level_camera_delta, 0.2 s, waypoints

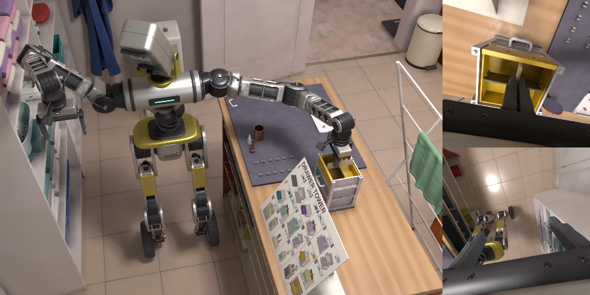R -511 1090 1095, 0 100 0, -98 0 -20, 110. L 419 1346 1187, 4 100 1, -22 0 98, 2. Base. Camera 1547, -1 73 69, 100 1 0

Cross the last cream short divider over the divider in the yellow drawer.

R500500500 L501505499499500503498 B500500500
